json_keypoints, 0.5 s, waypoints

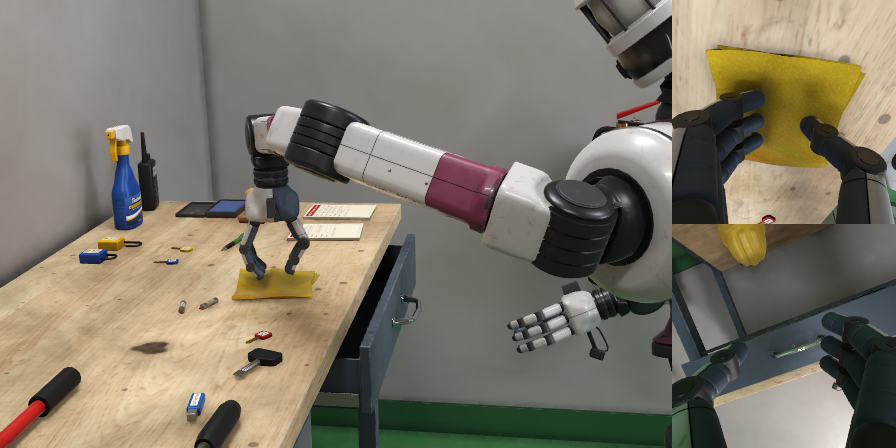R 527 -94 756, 59 72 -37, -66 69 28, 68, tips 0 -44 145, 23 42 147, 0 42 147, -23 42 147. L 706 330 937, 0 0 -100, -54 -84 0, 33, tips 0 25 145, 23 -26 146, 0 -26 146, -23 -27 146. Camera -675 1112 1451, 80 -53 -27, -56 -83 -4
{"right": {"points": [456.3, -179.8, 800.9, 556.1, -124.2, 743.5, 497.4, -63.2, 768.6], "thumb": [0.0, -43.7, 145.0], "index": [23.0, 42.2, 146.5], "middle": [0.0, 42.2, 146.5], "ring": [-23.0, 42.3, 146.5]}, "left": {"points": [705.6, 330.3, 1056.5, 691.4, 308.1, 936.5, 720.3, 352.7, 936.6], "thumb": [0.0, 24.5, 145.0], "index": [23.0, -25.6, 146.1], "middle": [0.0, -26.3, 146.2], "ring": [-23.0, -27.3, 146.3]}}

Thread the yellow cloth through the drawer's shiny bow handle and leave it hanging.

{"right": {"points": [456.4, -179.6, 799.8, 556.3, -124.2, 742.1, 497.3, -62.7, 767.6], "thumb": [0.0, -44.2, 145.0], "index": [23.0, 42.6, 146.5], "middle": [0.0, 42.6, 146.5], "ring": [-23.0, 42.6, 146.5]}, "left": {"points": [705.4, 305.8, 1063.4, 700.1, 273.5, 943.3, 711.1, 338.8, 943.5], "thumb": [0.0, 32.9, 144.9], "index": [23.0, -31.2, 146.1], "middle": [0.0, -31.2, 146.2], "ring": [-23.0, -31.1, 146.3]}}
